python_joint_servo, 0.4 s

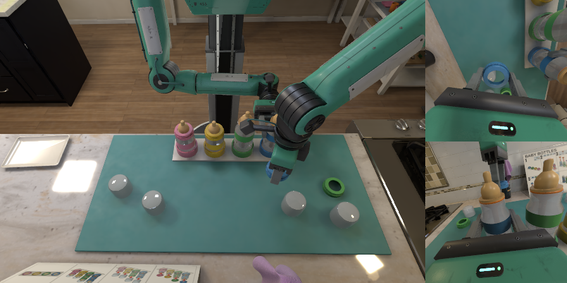R joints 18 -1 -84 89 -70 -84 -92, 455 144 107, 100 0 -3, 0 -100 0, 58. L joints 98 24 -123 92 -84 60 -46, 604 120 152, 1 1 -100, -94 35 0, 58. Torso joints 856. Base. Camera 905 -28 668, -60 -3 -80, -2 100 -2
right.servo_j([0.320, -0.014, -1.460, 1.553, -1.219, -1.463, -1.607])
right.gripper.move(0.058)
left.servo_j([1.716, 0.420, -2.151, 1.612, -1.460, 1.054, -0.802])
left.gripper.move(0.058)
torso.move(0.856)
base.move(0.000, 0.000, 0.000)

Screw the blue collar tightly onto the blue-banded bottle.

right.servo_j([0.320, -0.014, -1.460, 1.553, -1.217, -1.462, -1.609])
right.gripper.move(0.050)
left.servo_j([1.831, 0.489, -2.188, 1.835, -1.466, 1.053, -0.379])
left.gripper.move(0.050)
